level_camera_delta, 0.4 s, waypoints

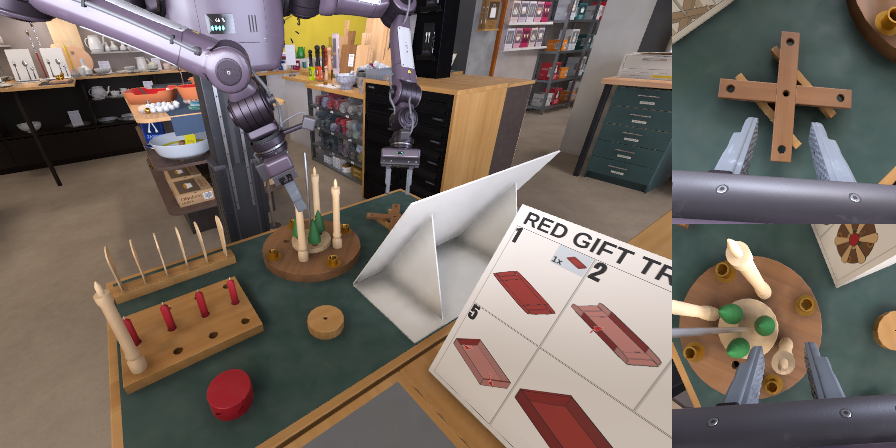R -89 304 628, 33 94 8, 26 -1 -97, 36. L 171 400 879, -10 86 -49, -98 0 21, 46. Base. Camera 483, -1 50 87, 100 3 0

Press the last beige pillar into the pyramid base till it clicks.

R467457476500504499500 L500500500 B500500500
